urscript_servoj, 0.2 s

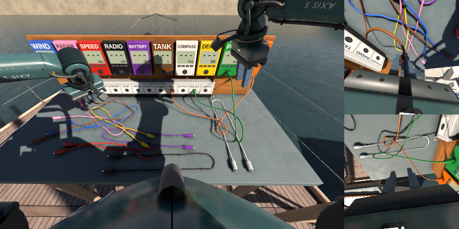R joints 122 37 -112 91 -76 98 -48, 491 -239 216, 3 -25 -97, 99 10 0, 31. L joints 112 55 -116 107 -109 82 -80, 513 336 111, 33 35 -88, -72 69 0, 13. Torso joints 360. Base. Head 0 46. Camera 110 0 439, 70 0 -72, 0 -100 0
servoj([2.1333, 0.6458, -1.9556, 1.5875, -1.3219, 1.7130, -0.8365]) # right
rq_move(183) # right
servoj([1.9517, 0.9516, -2.0319, 1.8658, -1.9085, 1.4347, -1.3985]) # left
rq_move(225) # left
set_torso([0.360])
set_base([0.000, 0.000, 0.0000])
set_head([-0.0005, 0.8013])

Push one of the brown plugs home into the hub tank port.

servoj([2.1615, 0.7062, -1.9664, 1.6966, -1.2228, 1.7192, -0.4336]) # right
servoj([1.9249, 0.9003, -2.0672, 1.8946, -2.0552, 1.2530, -1.5479]) # left
rq_move(255) # left
set_torso([0.361])
